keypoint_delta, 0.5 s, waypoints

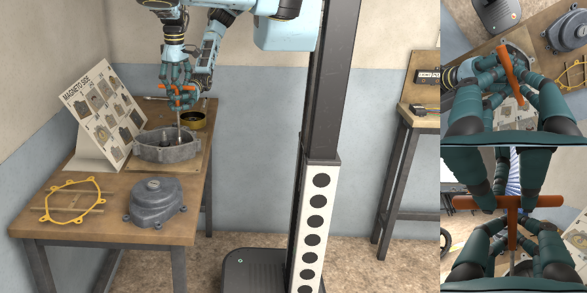R -142 461 1148, -33 0 -94, -94 -1 33, 0, tips 19 -4 130, 19 6 130, -19 5 131, -19 -5 131. L -136 406 1162, 0 100 0, -49 0 -87, 9, tips 19 5 130, 19 -20 130, -19 -8 131, -19 18 130. Base. Camera 1520, 0 47 88, 100 0 0

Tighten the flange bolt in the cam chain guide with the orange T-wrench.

R500500500500500500500500500t500515492i500478487m500477486r500523486 L501500499495499528505499470t499488494i500520492m500522487r500477490
